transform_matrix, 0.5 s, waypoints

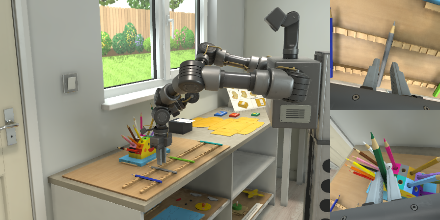R 664 -37 215, 85 14 -51, 10 -99 -11, 9. L 598 165 66, 0 -1 -100, -38 -92 0, 22. Base. Camera 284 1664 614, 19 -96 -20, -98 -19 -2
right matrix: 0.523 0.100 0.846 0.664 -0.041 -0.989 0.142 -0.037 0.851 -0.108 -0.514 0.215; gripper: 0.009
left matrix: 0.925 -0.381 0.001 0.598 -0.381 -0.925 -0.005 0.165 0.003 0.004 -1.000 0.066; gripper: 0.022
base: 0.000 0.000 0.000

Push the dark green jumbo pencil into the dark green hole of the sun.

right matrix: 0.254 0.132 0.958 0.700 0.042 -0.991 0.126 -0.031 0.966 0.009 -0.258 0.207; gripper: 0.000
left matrix: 0.926 -0.379 0.002 0.598 -0.379 -0.926 -0.004 0.165 0.003 0.003 -1.000 0.066
